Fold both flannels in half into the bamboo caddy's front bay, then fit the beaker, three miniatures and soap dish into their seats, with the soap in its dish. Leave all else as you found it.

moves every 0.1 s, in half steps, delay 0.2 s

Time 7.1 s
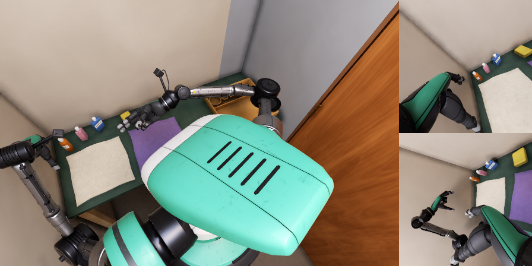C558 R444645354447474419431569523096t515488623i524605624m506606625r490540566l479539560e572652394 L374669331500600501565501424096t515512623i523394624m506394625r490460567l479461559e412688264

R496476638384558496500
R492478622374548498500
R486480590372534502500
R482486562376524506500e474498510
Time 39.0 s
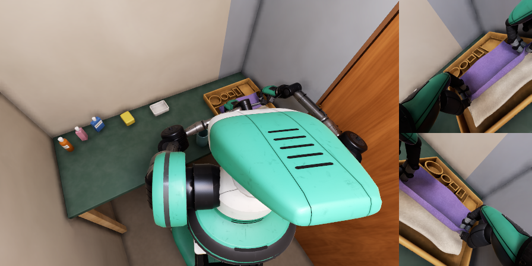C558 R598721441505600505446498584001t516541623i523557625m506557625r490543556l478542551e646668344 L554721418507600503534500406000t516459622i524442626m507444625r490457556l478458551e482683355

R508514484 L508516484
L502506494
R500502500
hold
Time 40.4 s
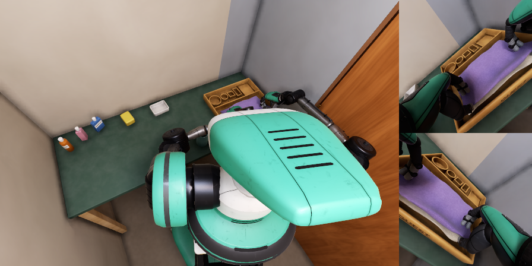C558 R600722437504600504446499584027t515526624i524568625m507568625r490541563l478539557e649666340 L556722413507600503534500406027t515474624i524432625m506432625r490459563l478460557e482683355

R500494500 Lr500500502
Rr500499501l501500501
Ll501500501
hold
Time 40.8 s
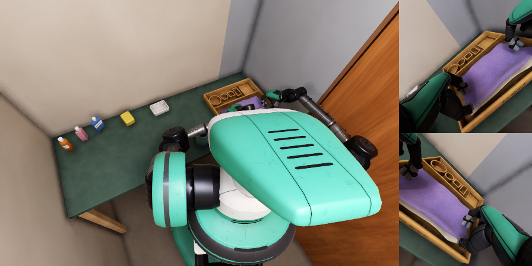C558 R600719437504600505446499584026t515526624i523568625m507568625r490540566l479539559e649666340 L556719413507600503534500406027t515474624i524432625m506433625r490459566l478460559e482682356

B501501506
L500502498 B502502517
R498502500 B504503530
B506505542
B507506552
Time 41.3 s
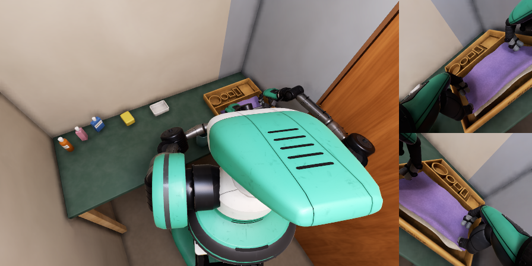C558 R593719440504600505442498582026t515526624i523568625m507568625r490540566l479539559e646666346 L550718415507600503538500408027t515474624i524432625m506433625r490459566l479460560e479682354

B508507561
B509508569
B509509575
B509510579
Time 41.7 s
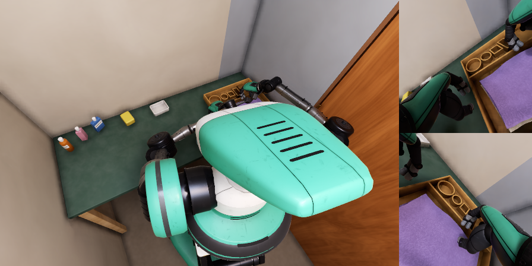C558 R562719451503600505429499570026t515526624i523568625m507568625r490540566l479539559e632666367 L525719418506600504553500415027t515474624i524432625m506433625r490459566l479460560e465683346

B510510580
B511509579
B510509576
B509509572
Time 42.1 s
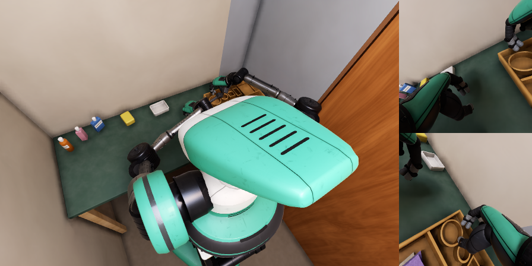C558 R520719456502600506415499552026t515526624i523568625m507568625r490540566l479539559e607666391 L491719416505600506571500430027t515474624i524432625m506433625r490459566l479460560e450683332

B508508565
B507506556
B506505545
B505504534
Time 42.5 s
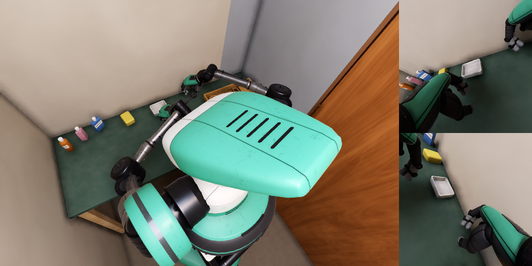C558 R485719453501600506406499535026t515526624i523568625m507568625r490540566l479539559e583666405 L464719408504600506583500445027t515474624i524432625m506433625r490459566l479460560e440683317

B503503522
hold
hold
hold
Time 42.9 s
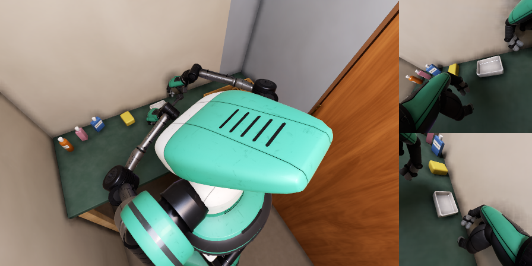C558 R472719450501600506404499528026t515526624i523568625m507568625r490540566l479539559e573666410 L455719404504600507587500451027t515474624i524432625m506433625r490459566l479460560e437683312

hold
hold
hold
hold
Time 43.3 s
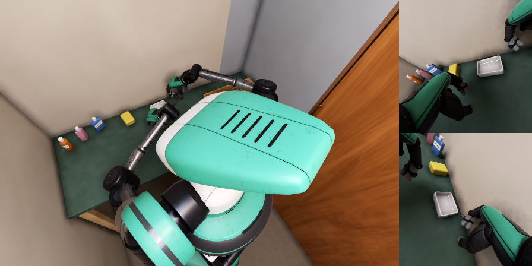C558 R473719450500600506404499528026t515526624i523568625m507568625r490540566l479539559e574666410 L455719404504600507587500451027t515474624i524432625m506433625r490459566l479460560e437683312

hold
R498484496 L500484496
R492470490502504500500t500499500i500501500m500501500 L498466488
R476472474508524502500 L490452456498506502500
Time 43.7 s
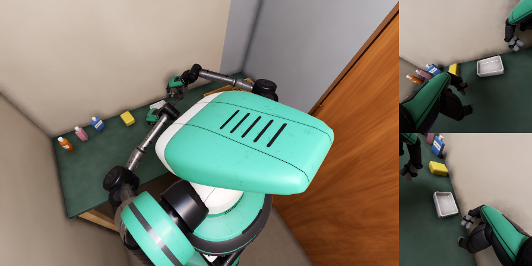C558 R473718450500600506404499528026t515526624i523568625m507568625r490540566l479539559e574665410 L455717404504600507587500451027t515474624i524432625m506433625r490459566l479460560e437682312

R460488454514546504500 L482446420498514502500
R442502434520562506500 L474448394496518502500
R434508426524570508500 L472452382496518502500e432494418
R436512428524570508500 L472456380494518502500e436488414
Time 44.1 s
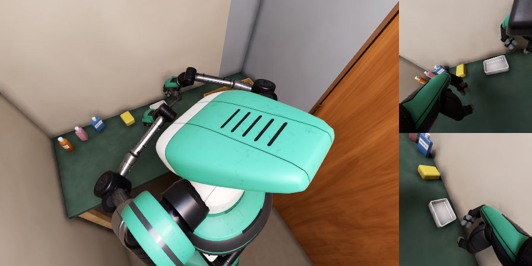C558 R466714442501599514416493554028t515525624i523568625m507568625r490540566l479539559e570668409 L452706389503600506583501444027t515474624i524432625m506433625r490459566l479460560e428682302

R446516440522564508500 L474456382494518502500e444484412
R464526460514540504500 L476458384494518502500
R482534478 L478460392494518502500
R494526492 L484468418494514502500
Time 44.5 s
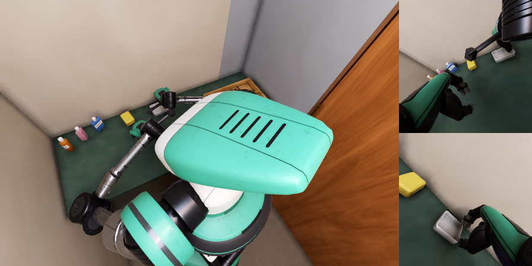C558 R455717430504596527446480582028t515525624i523568625m507569625r490540566l479539559e552680406 L447697364501600503575501434027t515474624i524432625m506433625r490459566l479460560e416680283

R500514496502500500500 L490482446496508502500
L494494474
L498500492
hold
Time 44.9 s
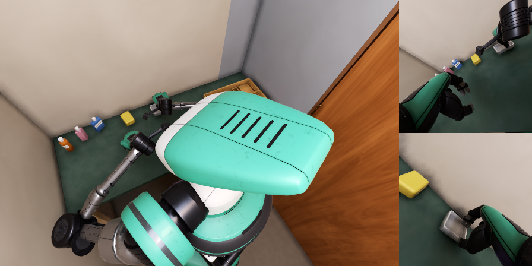C558 R454720429505596528447479582028t515525624i523568625m507569625r490540566l479539559e551681404 L444692352500600502570501429027t515474624i524432625m506433625r490459566l479460560e412677271

L500502500498500500500
R500504500
R498518500498500500500
R496536498t500502500i500498500m500498500
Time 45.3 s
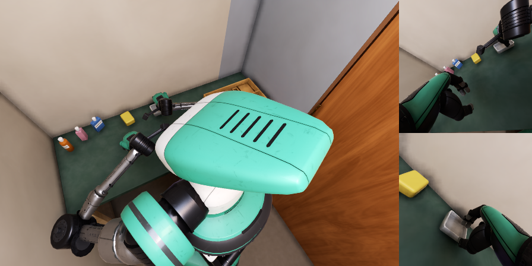C558 R454721429505596528447479582028t515525624i523568625m507569625r490540566l479539559e551681404 L444692351500600501570501429027t515474624i524432625m506433625r490459566l479460560e412677272

R498544498t500504500i500495500m500496500
R500542498
R500528498500498502500t500504500i500495500m500496500
R500512500t500503500i500495500m500496500
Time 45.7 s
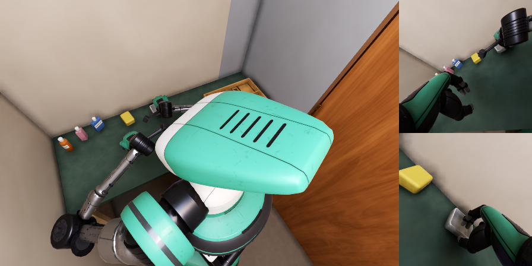C558 R454728429505596527447480582022t515528624i523565625m507565625r490540566l479539559e551684403 L444692352500600500570500429027t515474624i524432625m506433625r490459566l479460560e412677272

Rt500503500i500495500m500496500
Rt500503500i500495500m500496500
Rt500503500i500495500m500496500
Rt500504500i500495500m500496500
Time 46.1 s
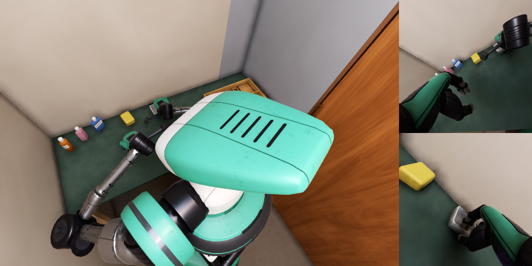C558 R454729429504596527446479582013t515532624i524559625m507561625r490540566l479539559e551684402 L444692352500600500570501429027t515474624i524432625m506433625r490459566l479460560e412677272

Ri500495500m500496500
Rt500504500i500499499m500496500
Rt500504500i500500499m500495500
Rt500504500m500495500
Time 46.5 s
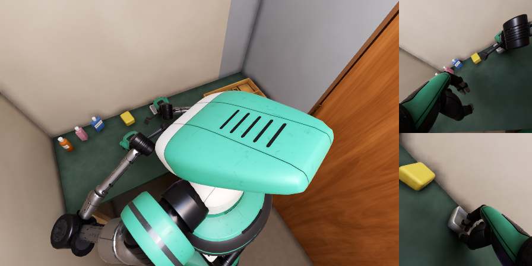C558 R454729429504596527446479582004t515536624i524554626m507556625r490540566l479539559e551684403 L444692352500600500570500429027t515474624i524432625m506433625r490459566l479460560e412677272

Rt500502500m499500500
Rt501511496i499495499m499494497r500500499l500500499
Rt503524489i497488496m499488493r500500497l500500497
Rt505534481i496483492m499482489
Rm498482489r500500497
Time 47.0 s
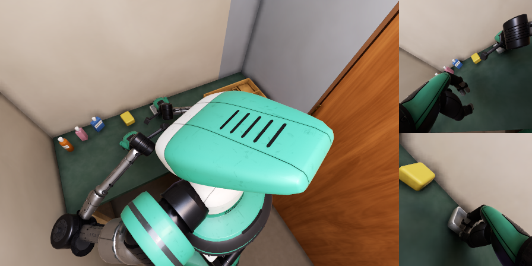C558 R454729429504596527446479582000t515539624i524554625m506554626r490540566l479539559e551684402 L444692352500600500570501429027t515474624i524432625m506433625r490459566l479460560e412677272

R500500500t504532483i497483492m498481489r500500497l501501498
R500486500i498482491l501501498
R504468500i498481491r500500497l501501498
R520444506m499483490r500500497l500500498
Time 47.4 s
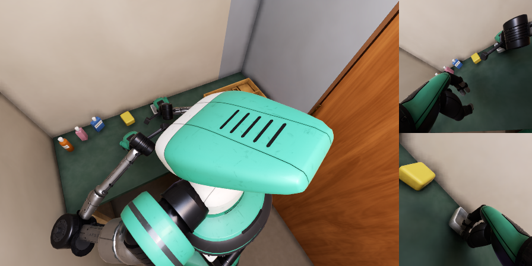C558 R454729429504596527446479582000t515541623i521554625m506553625r490540562l479540556e551684403 L444692352500600500570500429027t515474624i524432625m506433625r490459566l479460560e412677272

R540426516500504500500e534464522
R564438524500522500500r500501497l500500498e536468518
R582466530500542500500e530482508
R596490534500550498500e536492504
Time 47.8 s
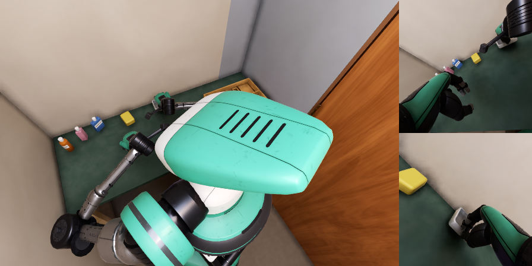C558 R459717431504596527449479583000t516541623i522554625m506553625r490540559l479540553e557679406 L444692352500600501570501429027t515474624i524432625m506433625r490459566l479460560e412677272

R604498540500548498500t503531483r499501499l500501499e546488502
R610500542500546498500e554484500
R612498542500546500500e556478500
R614500542500548500500r500502499e554476498
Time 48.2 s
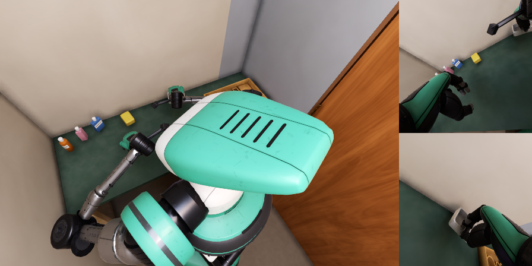C558 R480714439513596524479479596000t516541623i522554625m506553625r490541557l479541552e567676406 L444692352500600500570500429027t515474624i524432625m506433625r490459566l479460560e412677272

R614500542500546498500e552474496
R612500542500546498500e552470496
R612502542500546498500
R614500542500546498500
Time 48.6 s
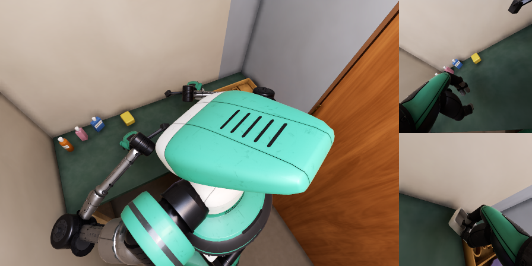C558 R504714448519596518511480597000t515541623i522554625m506553625r490543556l478541551e578671406 L444692352500600501570501429027t515474624i524432625m506433625r490459566l479460560e412677272

R612498542500546498500
R612498542500546500500
R612500542500544500500
R612498542502544498500
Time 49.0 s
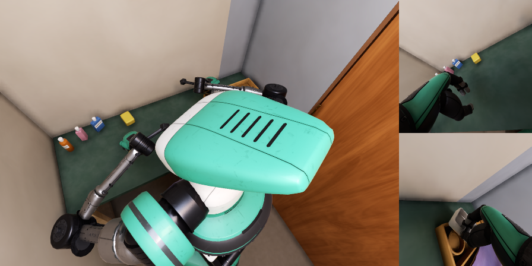C558 R527713456524596510542480588000t516541623i522554625m506553625r490543556l478541551e588664404 L444692352500600500570500429027t515474624i524432625m506433625r490459566l479460560e412677272

R612498540502544498500t502531483
R612498540500544498500
R610500542500544498500
R604502538500544500500
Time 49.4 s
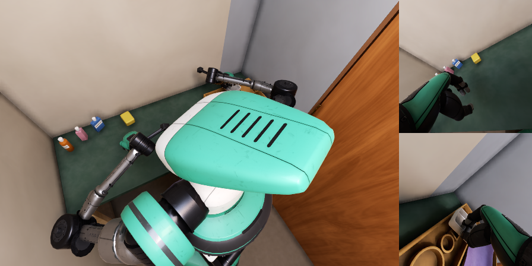C558 R551713465526596502568480570000t515541623i522554625m506553625r490543556l478541551e594658403 L444692352500600501570500429027t515474624i524432625m506433625r490459566l479460560e412677272

R592508534500540500500
R560518522500524498500e498498502
R528528510
R508524502
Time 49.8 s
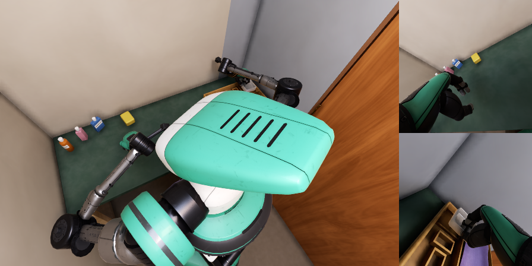C558 R572714473525596494586480547000t515541623i522554625m506553625r490543556l478541551e594656403 L444692352500600501570501429027t515474624i524432625m506433625r490459566l479460560e412677272

R500510500502500500500t501531484
hold
hold
R496506506500492496500
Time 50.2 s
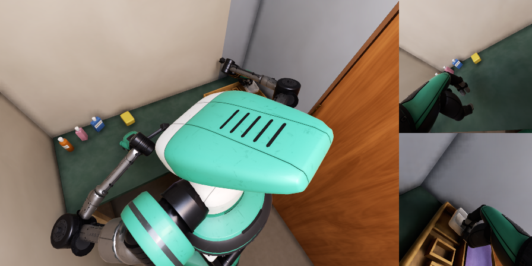C558 R573718474526596494587480546000t515541623i522554625m506553625r490543556l478541551e594657403 L444692352500600500570500429027t515474624i524432625m506433625r490459566l479460560e412677272

R492510512502484494500
R490512514502482494500
R492510514502482496500
R496506510502488498500
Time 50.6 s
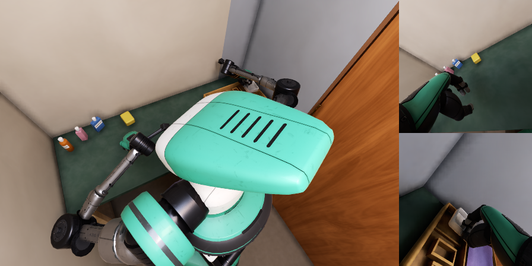C558 R572719476528596496583477552000t515541623i522554625m506553625r490543556l478541551e594658403 L444692352500600500570500429027t515474624i524432625m506433625r490459566l479460560e412677272

hold
hold
hold
R498504498
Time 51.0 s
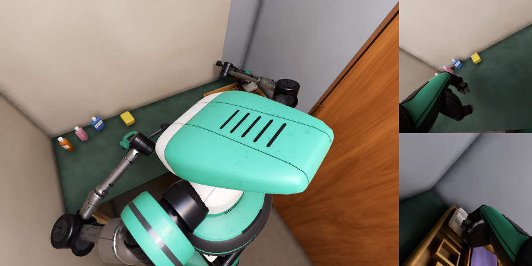C558 R572720477530595499579476557000t515541623i522554625m506553625r490543556l478541551e594658403 L444692352500600500570501429027t515474624i524432625m506433625r490459566l479460560e412677272

R498508498
R500512498502502500500
R500512500
R500514500
R500514500
